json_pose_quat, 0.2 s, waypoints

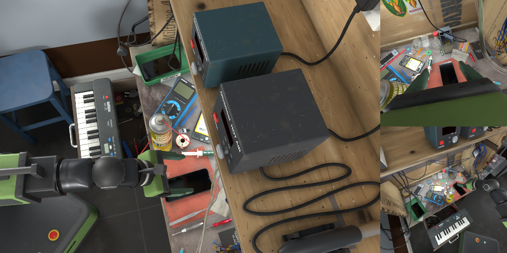R 624 459 158, 49 49 -72, 71 -71 0, 90. Camera 711 268 1024, -16 35 -92, 86 52 5
{"arm": {"position": [0.624, 0.459, 0.158], "rotation": [0.144, -0.856, -0.355, -0.346], "gripper": 0.090}}

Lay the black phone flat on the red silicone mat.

{"done": true}
